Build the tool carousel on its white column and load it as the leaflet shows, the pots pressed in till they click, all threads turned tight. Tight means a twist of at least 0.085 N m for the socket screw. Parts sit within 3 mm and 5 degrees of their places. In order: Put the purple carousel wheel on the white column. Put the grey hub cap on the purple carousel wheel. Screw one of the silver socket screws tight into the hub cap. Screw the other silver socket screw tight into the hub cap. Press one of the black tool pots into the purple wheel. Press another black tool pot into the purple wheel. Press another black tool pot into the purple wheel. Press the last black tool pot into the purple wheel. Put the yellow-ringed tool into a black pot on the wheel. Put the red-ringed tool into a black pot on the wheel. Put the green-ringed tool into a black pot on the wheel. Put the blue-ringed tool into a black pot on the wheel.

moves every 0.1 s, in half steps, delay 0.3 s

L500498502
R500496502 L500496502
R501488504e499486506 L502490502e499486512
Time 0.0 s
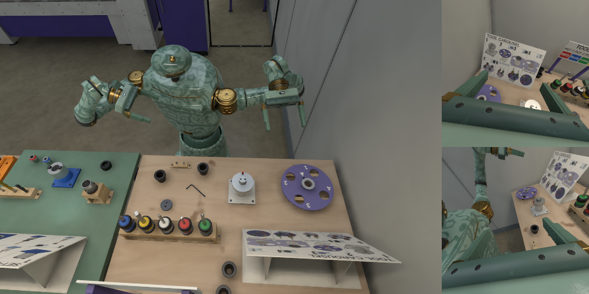C554 R431659415590543492490504401110e339691438 L552650379512545411401503489110e580679465

R501480504e497474514 L501480504e499470522
R501472506e498466518 L501470506e501460525
R501466504e500460520 L501464506498500500500e502454521
R500458502498500500500e502452521 L502458502e504448519
R500452502e502446521 L502452502e503442515
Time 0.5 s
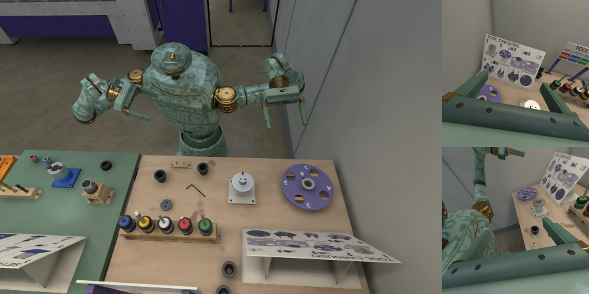C554 R432656416590543493490504401110e339688439 L553647380512545411401503489110e580675467

R502448502e504444517 L499446504e501440513
R500454502e505450515 L500454502e502448511
R500460502e505456515 L500460500e504454509
R500460500e505456515 L500460502e504454509
R502460502e505456515 L500460502e504454509
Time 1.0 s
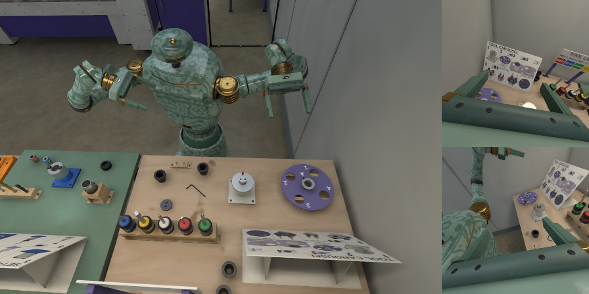C554 R432642417590543492490503401110e339672445 L553634381512544411401503488110e580657472

R500464502e505460515 L500464502e505458507
R500462500e505456515 L500460500e505456507
R500460500e505456515 L500460500e503454507
R500462502e505458513 L500460502e505456507
R500462502e505458513 L500460502e505456507
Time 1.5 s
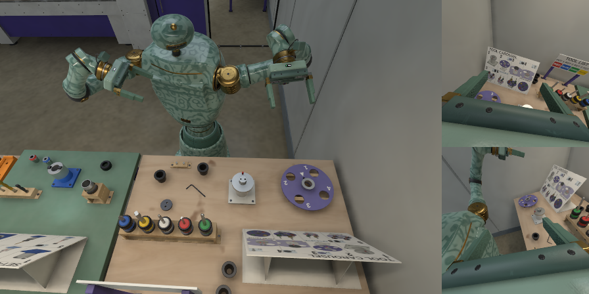C554 R432632417590543492490504401110e340663449 L553624381512544411401503488110e581647474

R500462500e505456513 L500462500e505456507
R498460500e505454513 L500460500e503454505
R498460500e505454513 L498458500e503454505
R500460500e506456511 L498460502e503454507
R500458500e506456511 L500460502e503454507
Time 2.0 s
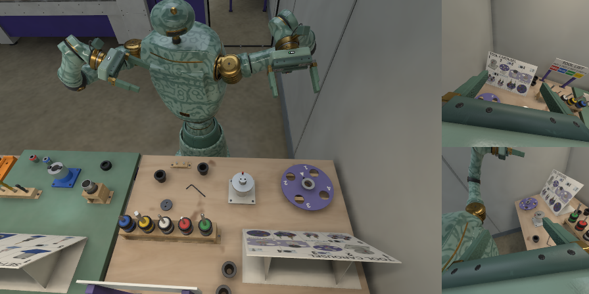C554 R432621417590543492490503401110e342648453 L553612381512544411401503488110e582631476

R500460500e506456511 L500460500e503456505
R500460500e506456511 L500458500e503454505
R500460500e506456511 L500458500e503452507
R500458500e506452511 L500456500e501450506
R500458500e504454509 L500458500e501452504
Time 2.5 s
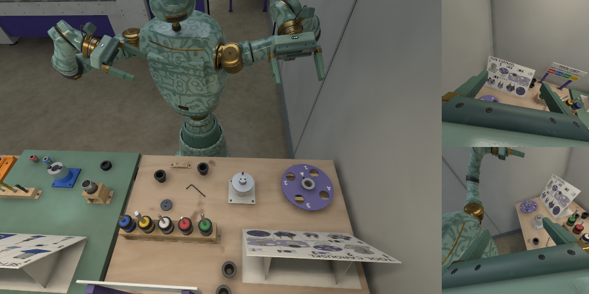C554 R432611416590542492490503401110e343638456 L553602380512544411401503488110e583620477

R498460500e504456509 L498462500e501456504
R500466500e504460509 L498464500e501458504
R500464500502500500500e505460507 L500462500e501456506
R500462500e505458507 L500462500e501456506
R500464500e502460509 L500464500e501456504
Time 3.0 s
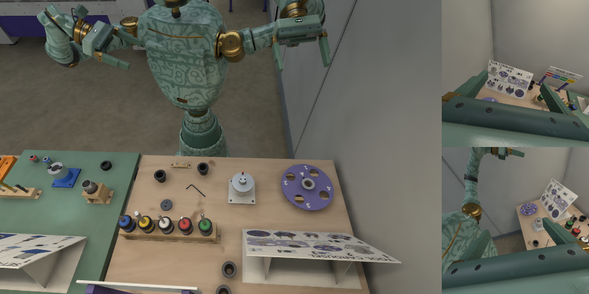C554 R432599416590543492490504401110e345624459 L553590380512544411401503488110e583605478

R498464500e502460509 L498464500e501454504
R498468500e500462508 L498468500e503456507
R500478500e500472508 L498476500e501464506
R500486500e499482504 L500486500e499476506
hold
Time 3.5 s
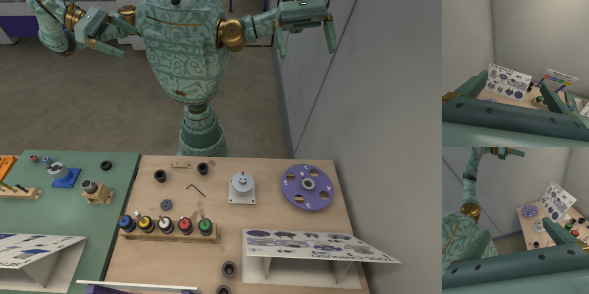C554 R431590416590543493490504401110e346615461 L553581380512544411401503488110e583594479

L500498500502500500500
hold
L500496502
hold
R500498500
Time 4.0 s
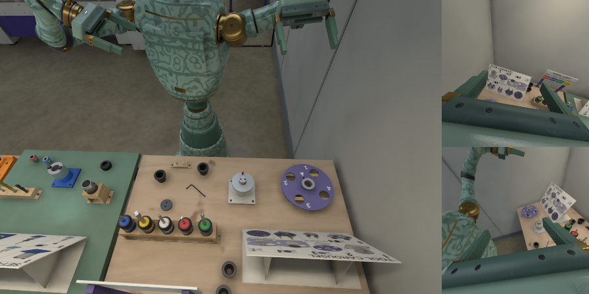C554 R431588415590543493490504401110e345611462 L552579379512545412401503488110e583589480

B501500505
B504501516
B507502528
B510503539
B513503549
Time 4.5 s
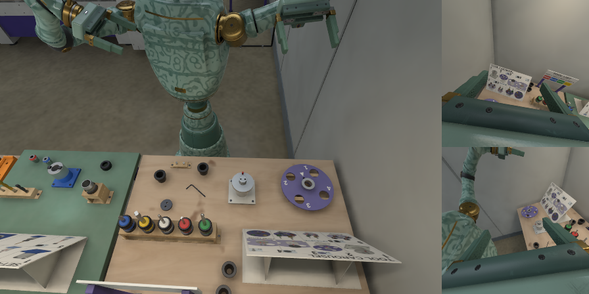C554 R432588415590543494491504400110e346611461 L554579380513545412401503487110e583588481

B515504557
B516505565
B518505571
B519505574
B519505577
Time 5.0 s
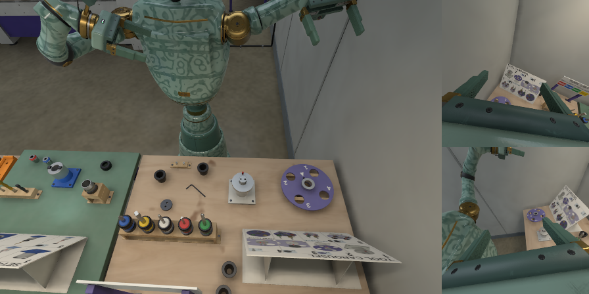C554 R453588404590543513512504401110e359611431 L579579395531545416406503467110e587588500

B519505576
B519506574
B518505569
B516504562
B514504554
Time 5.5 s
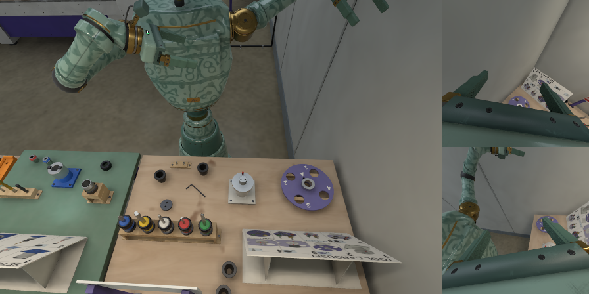C554 R484588396582543538540504408110e387610395 L608579424553545428419503441110e585588527

B512503545
B509502534
B506502523
B503501512
hold
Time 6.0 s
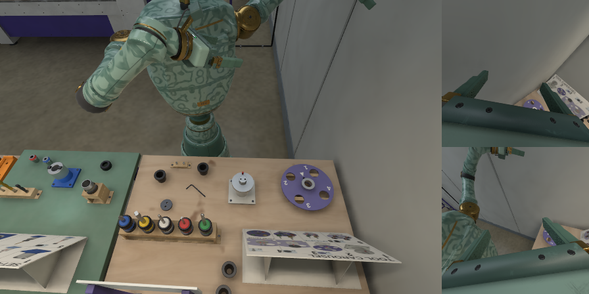C554 R506588396573543553557504418110e410610377 L622579447566545440432503427110e580588544

hold
hold
hold
hold
hold
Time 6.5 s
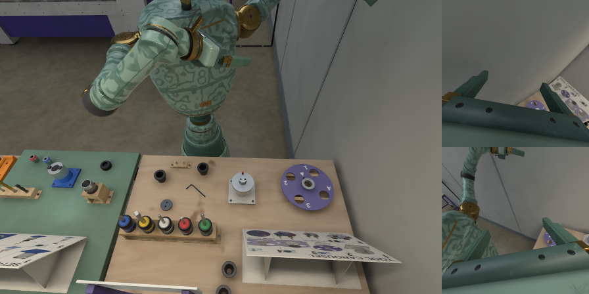C554 R508587397572543554558504419110e413610375 L623579450567545442433503426110e579588546

hold
L495514493504504501470
L491534484507508504500
L488562469513512505500
L483584457517516508500
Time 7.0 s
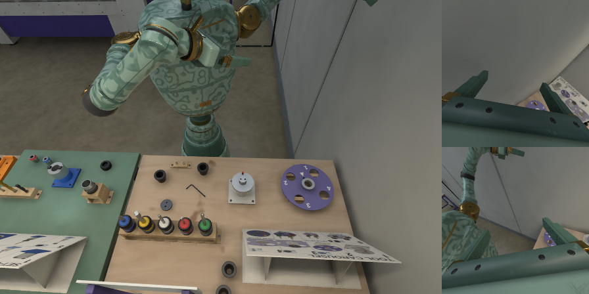C554 R508587397572543554558504419110e413610375 L623580449567546441432504426102e579589546

L479596453519520508500
L479596453516520510500
L478598452516520510500
L478600452514520509500
L478596452512520509500
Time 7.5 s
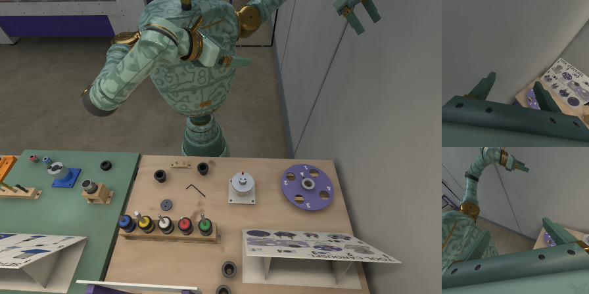C554 R508588397572543554558504419110e413610375 L618600439556557440423509437080e584592542

L478596452510520508500
L478596452508520510500
L478594450508520510500
L478594450507520508500
L480596451503520507500e520602453
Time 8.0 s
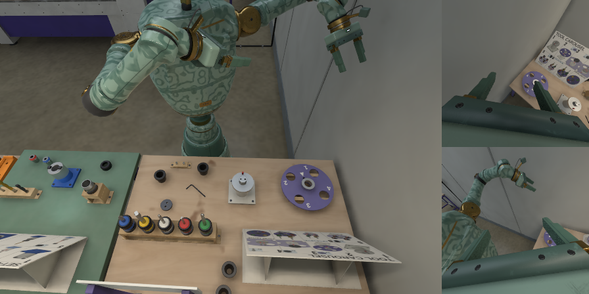C554 R508588397572543554558504419110e413610375 L612631425537570439411508456080e594604530

L480594451500520508500e510594455
L478592450500518508500e503584456
L478592450499518506500e498578463
L480590451497518505500
L480592451495520505500
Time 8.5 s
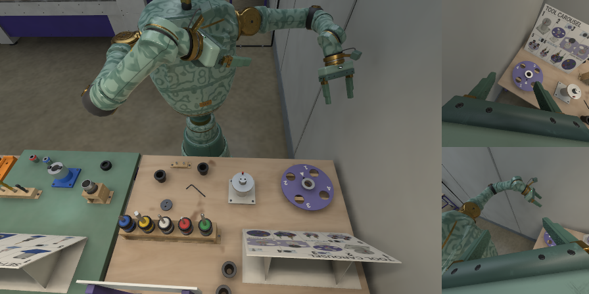C554 R508588397572543554558504419110e413610375 L606658411519575436404502474080e599630517

L480592451493520505500
L480592451493518503500
L480592451491518502500
L480592449489520502500
L482592449487520501500
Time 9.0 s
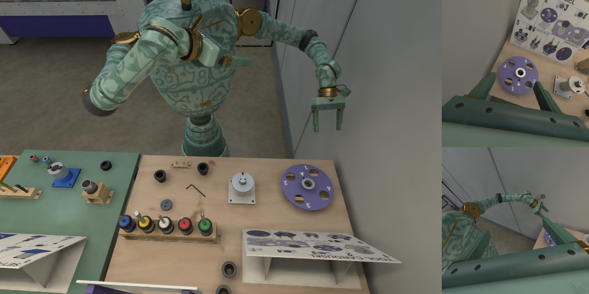C554 R508587397572543554558504419110e413610375 L600681398505573432400497490080e596646509

L482590449485518501500
L484590452484518499500
L484588452484518497500
L485582454484518497500
L491560465486512497500
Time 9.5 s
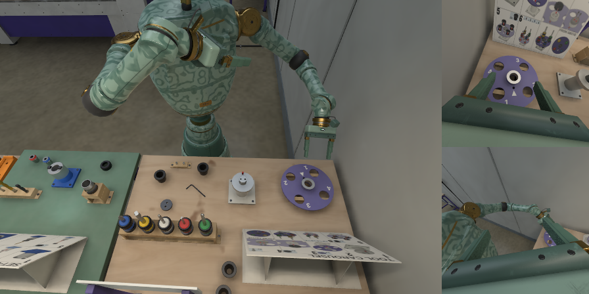C554 R508588397572543554558504419110e413610375 L594708384490566425401496510080e588663498

L496538479490506498500
L500516490
L500504498498500500500
hold
hold
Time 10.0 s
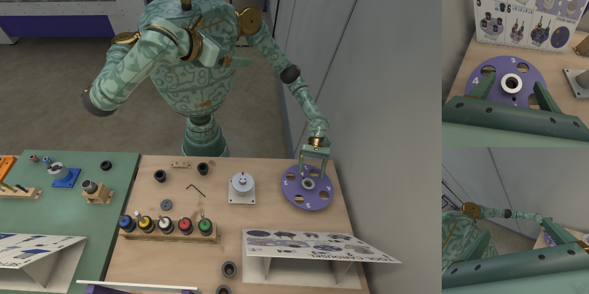C554 R508588397572543554558504419110e413610375 L590725375481557420403499523080e577673485

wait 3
L502498500
hold
hold
L500498502
hold
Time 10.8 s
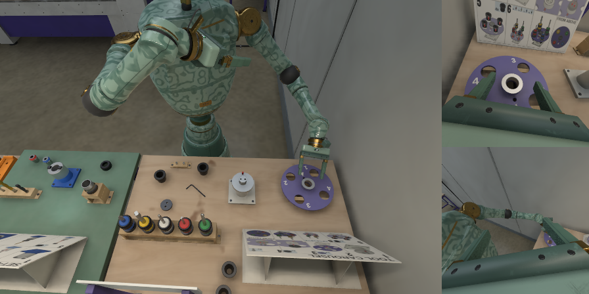C554 R508588397572543554558504419110e413611375 L591725375481557420403500523080e577673484

L500506502
L502518500
L501530494
L499538484500502498500
L496536479
L494528480
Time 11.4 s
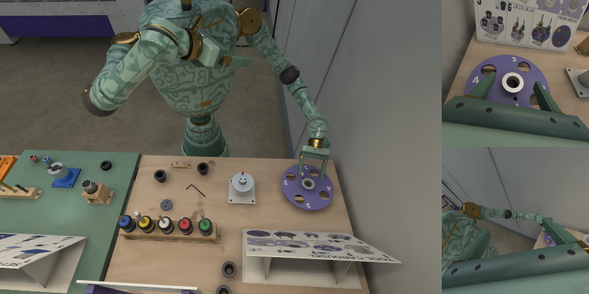C554 R508587397572543554558504419110e413611375 L591728375481557420403500523080e575674482

L497518485500498500482
L499508494
L500502498
hold
hold
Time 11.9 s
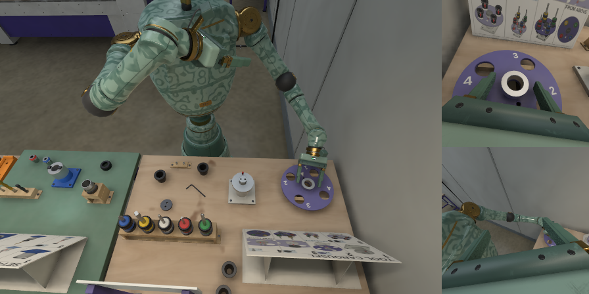C554 R508588397572543554558504419110e413610375 L590736370481557420403500523080e571675473

L500498500500500500460
L500500500500500500460
L500500500500500500490
L500500500500500500490
L500500500500500500490
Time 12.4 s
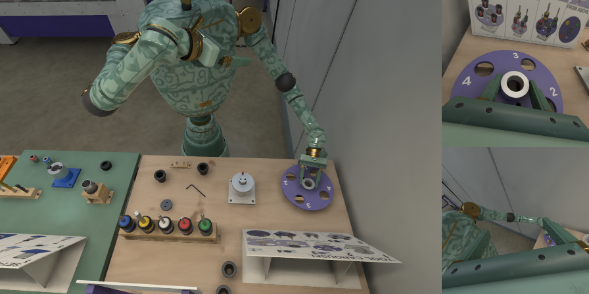C554 R508587397572543554558504419110e413611375 L590736370481558420403500523055e570675472

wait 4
L500486500
L494470501
L472446498498502500500
L441434498498506500500e518498541
L420432499498508500500e513500534
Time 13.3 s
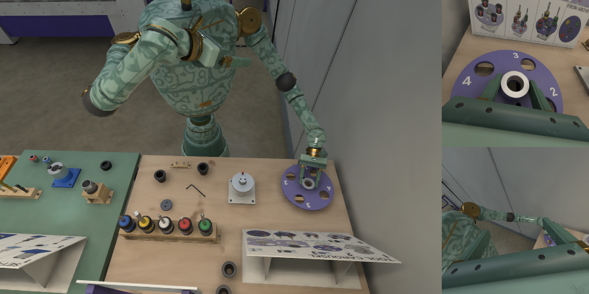C554 R509588396572543554558504419110e413611375 L590734370481558421403500523055e572674475

L411436497498508502500e509500524
L409442497498508502500e505502515
L409442495498510502500e501502504
L409444495498510502500e497504497
L407446494498508502500e491506492
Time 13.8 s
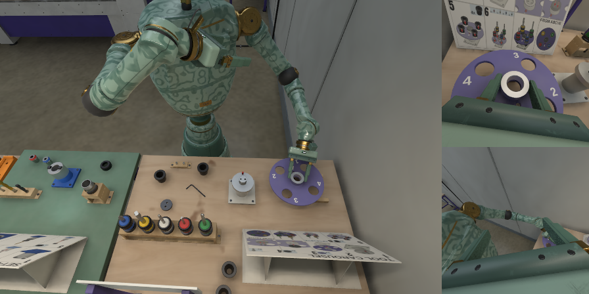C554 R509588397572543554558504419110e413610375 L570718369477558422404501528055e575674483

L405458496498508500500
L401468495498510500500
L399480495500510502500
L396490496500510502500
L401498495498508502500
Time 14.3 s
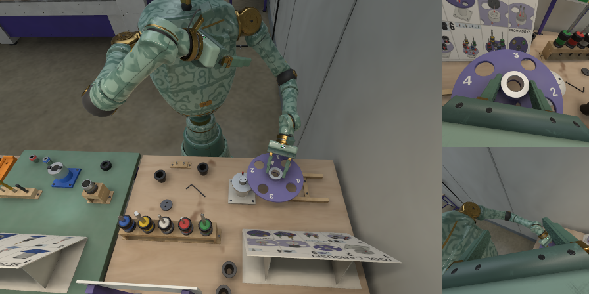C554 R509588397572543554558504419110e413610375 L544707367472558424407501536055e572676480

L409504497498508502500
L431506499
L457506501500504502500
L479502502
hold
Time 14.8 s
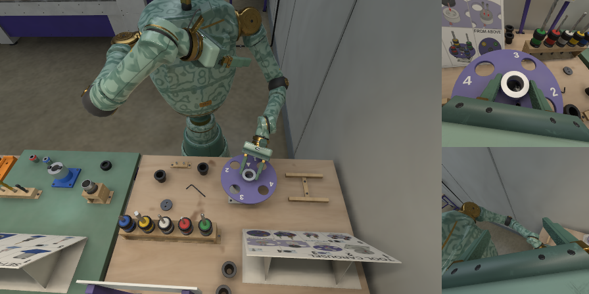C554 R508588397572543554558504419110e413610375 L520708365466558426409500542055e564681475

L502494502498500500500
hold
L500496502
L498502500
L496510499500498498500
L498514500
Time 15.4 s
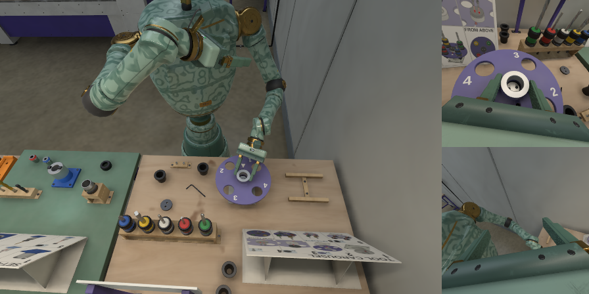C554 R508588397572543554558504419110e413610375 L516709365465558426410500543055e561682474

L498516500
L498516502
L500520502
L500528502
L500534502
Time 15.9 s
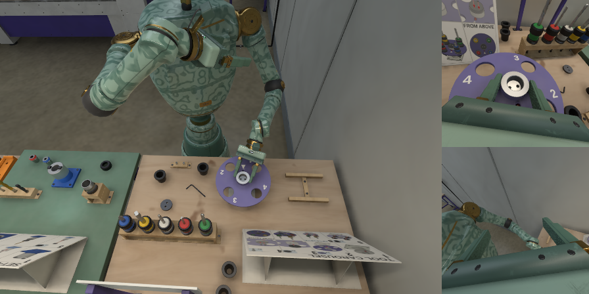C554 R509588397572543554558504419110e413610375 L516712365466558426409501542055e559683474

L500534502
L499530504
hold
hold
L500516502502498500500
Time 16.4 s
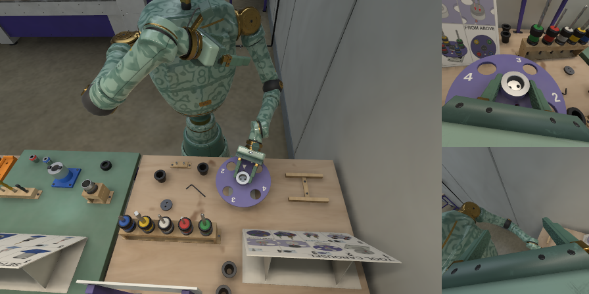C554 R508587397572543554558504419110e413611375 L516713365466555424409502542054e558684475

L502506502496496501500
L502498502493494503500
L502494502491492504500
L502492502490492506500
L502490502489492506500
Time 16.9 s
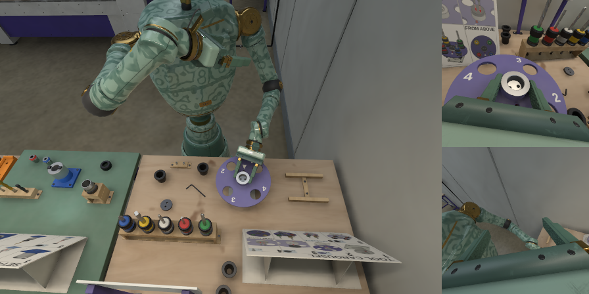C554 R508588397572543554558504419110e413611375 L516713365467553422408502540054e557686477

L502490502489492506500
L502492502491492504500
hold
hold
L500500502498500502500
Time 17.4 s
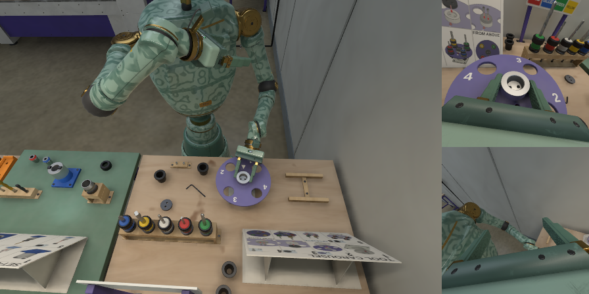C554 R508587397572543554558504419110e413610375 L516712365471544415406501533054e551689482

L500504500
L500508500498500502500
L500508500
L500512500
L500510500
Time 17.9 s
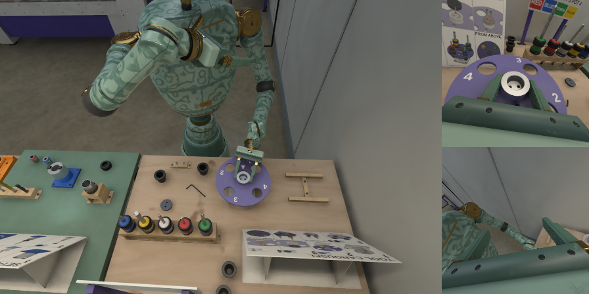C554 R508587397572543554558504419110e413610375 L516713365471543414405500532054e551689482

L500506500
L500506500
hold
L500504500
hold
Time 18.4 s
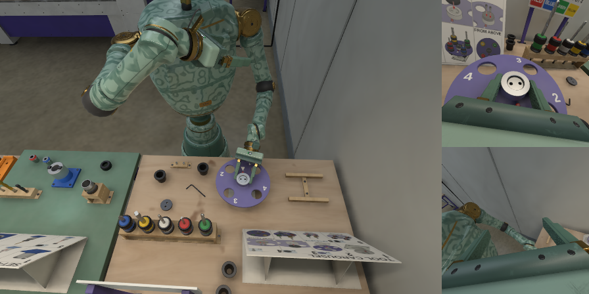C554 R508587397572543554558504419110e413610375 L516716365471542414405500532054e550690482

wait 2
R502502498501500496500
R504504499504498493500
R505506497505496487500
R507506495507496479500e492538498
R510508492510498473500
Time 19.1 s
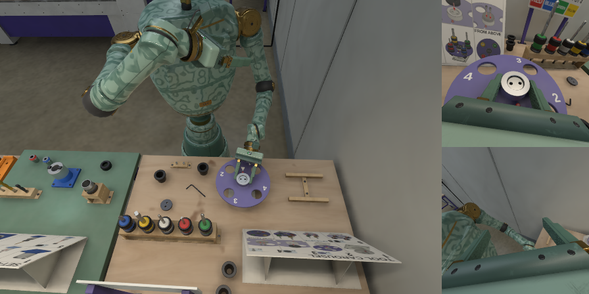C554 R509588397573540555559503419110e413612375 L516716365471541414405500532054e550690483

R509510488513498470500e487558501
R508512483514502464500e483566504
R505512477515506460500e484576509
R503514468517512457500e483584515
R499518459521518458500e475590523
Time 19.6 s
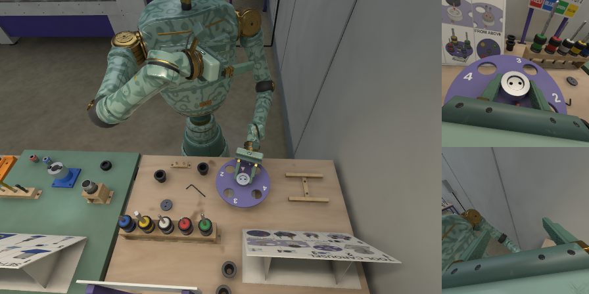C554 R511590394579518558560496420110e412623375 L516716365471541414405500532054e550690483

R491524447523526458500e471594531
R483532435525534458500e467596540
R477546426526542463500e463596549
R469560418527550471500e459592559
R460576412527556477500e455586566
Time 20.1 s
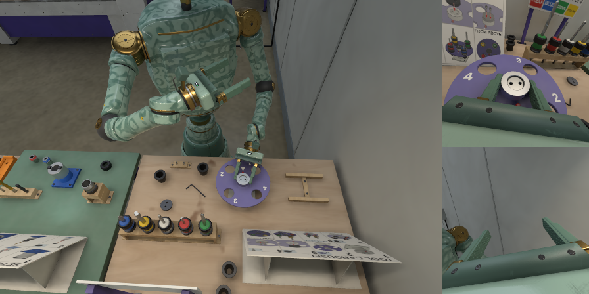C554 R510596382587475542541491409110e405645380 L516716365471541414405500532054e550690483

R450594409530560486500e451578573
R441614414531562498500e450570581
R432630424529562508500e449560585
R424640437529560516500
R418652452531556525500
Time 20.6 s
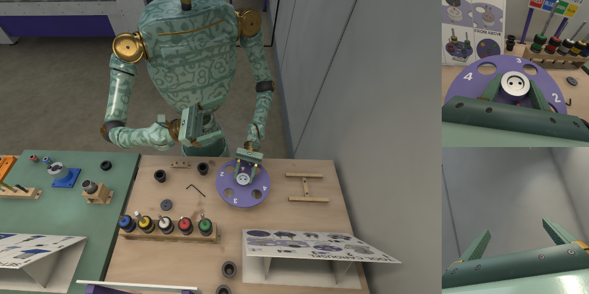C554 R496621356587455480484514402110e390673401 L516716365471541414405500532054e550690483

R411660467532552533500e449526587
R404666479535548538500e453518586
R399668493538544541500e454510580
R396662510538540543500e457502575
R396648525536534542500e461496567
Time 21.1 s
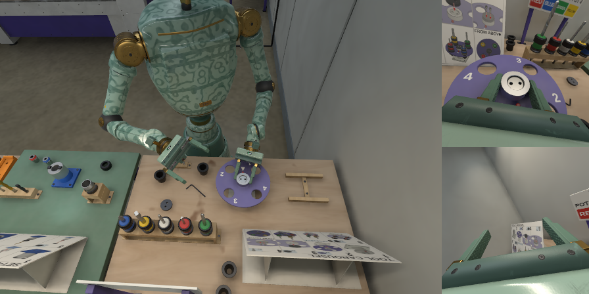C554 R475659345572484433438527427110e378681420 L516716365471541414405500532054e550690483

R400632536534528542500e465492560
R409614542530522539500e471490551
R421592544527516535500e474488544
R432574543524512530500e480488537
R447554536518508522500e484490527
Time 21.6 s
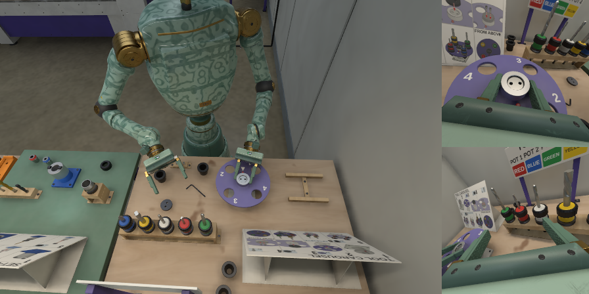C554 R444702352541537417409513461110e365680443 L516716365471541414405500532054e550690483

R464536527513506517500e490494518
R478522518508504510500
R490510508505502505500
hold
hold
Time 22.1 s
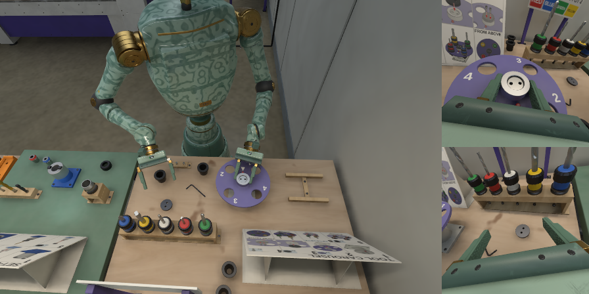C554 R431716361527556422405501468110e361678449 L516716365471541414405500532054e550690483

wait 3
R502498498
hold
hold
L500496500500500500500
hold
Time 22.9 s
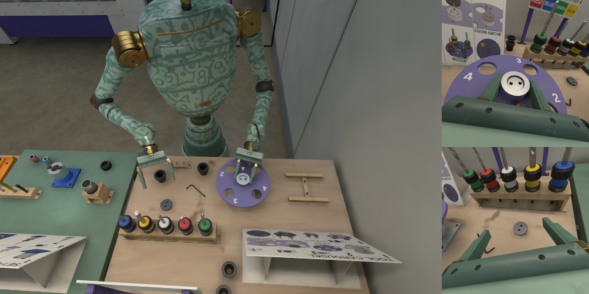C554 R431716362526558422405500469110e360678449 L516716365471541414405500532054e550690483

hold
hold
hold
L500496502
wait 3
L500500500500500500521
hold
hold
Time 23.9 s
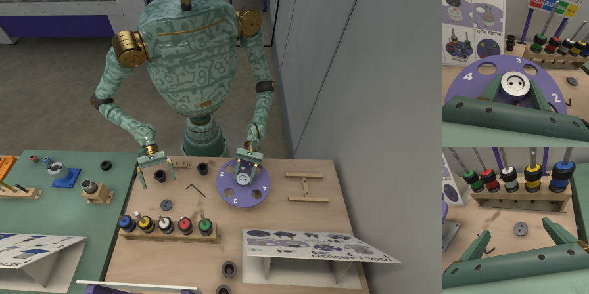C554 R431716362526558422405500469110e360678449 L516716365471541414405500532054e550690483

L500502502
R500502500500502500462 L501496506
R502504498500508500500 L505486515
R503510497498514500500 L515474524
R504516493498524500500 L538460531
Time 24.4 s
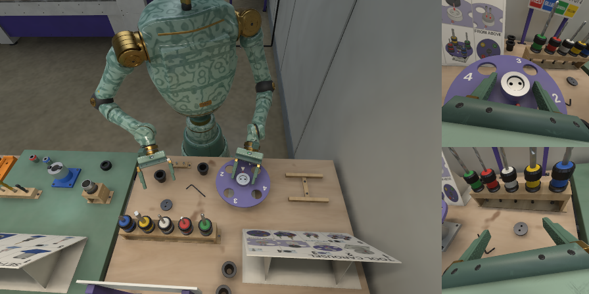C554 R431716362525558422405500469110e360677449 L516716365471541414405500532075e550690483

R504522491500532500500 L561454530
R506524489500534500500 L580460517
R506524489500536500500 L593466506
R506524491498536500500 L596468502
R506526493498536500500 L598468501
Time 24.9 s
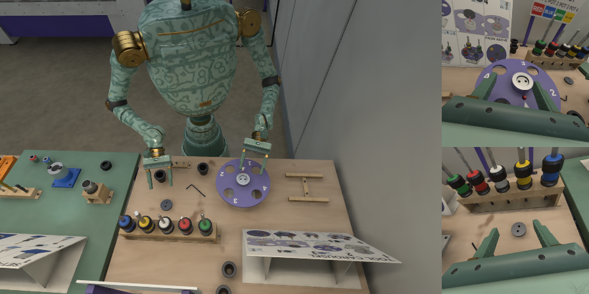C554 R432721360509557419401500489072e372686454 L527707372472541414405500531075e558688489

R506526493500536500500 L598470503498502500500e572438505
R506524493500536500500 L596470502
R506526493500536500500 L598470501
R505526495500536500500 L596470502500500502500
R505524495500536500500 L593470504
